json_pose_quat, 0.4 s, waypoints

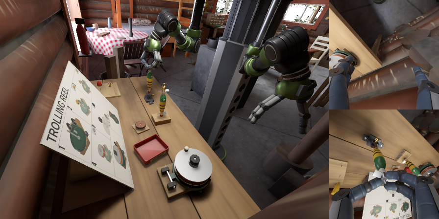R 472 -84 1032, 31 35 -89, -43 88 20, 4, tips 0 -12 129, 12 11 131, -12 6 130. L 308 471 1033, 21 17 -96, -66 75 -1, 126, tips 0 75 145, 12 -74 147, -12 -74 147. Base. Camera 826 556 1318, -48 -65 -59, -83 54 9
{"right": {"position": [0.472, -0.084, 1.032], "rotation": [0.192, -0.195, 0.951, 0.143], "gripper": 0.004, "thumb": [0.000, -0.012, 0.129], "index": [0.012, 0.011, 0.131], "middle": [-0.012, 0.006, 0.130]}, "left": {"position": [0.308, 0.471, 1.033], "rotation": [0.128, -0.352, 0.926, 0.045], "gripper": 0.126, "thumb": [0.000, 0.075, 0.145], "index": [0.012, -0.074, 0.147], "middle": [-0.012, -0.074, 0.147]}, "base": [0.000, 0.000, 0.000]}

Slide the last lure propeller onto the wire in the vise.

{"right": {"gripper": 0.012, "thumb": [0.000, -0.017, 0.130], "index": [0.012, 0.017, 0.131], "middle": [-0.012, 0.012, 0.130]}}
